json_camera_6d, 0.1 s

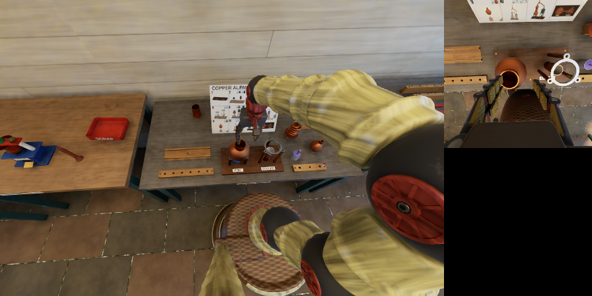R 115 -46 714, -1 46 89, 100 -6 4, 67. Base. Camera 871, 1 -47 -88
{"arm": {"position": [0.115, -0.046, 0.714], "rotation": [-0.066, -0.884, 0.462, 0.998, -0.056, 0.036], "gripper": 0.067}, "base": [0.000, 0.000, 0.000]}

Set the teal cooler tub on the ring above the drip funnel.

{"arm": {"position": [0.122, -0.046, 0.713], "rotation": [-0.065, -0.885, 0.461, 0.998, -0.050, 0.044], "gripper": 0.067}, "base": [-0.001, -0.026, 0.000]}
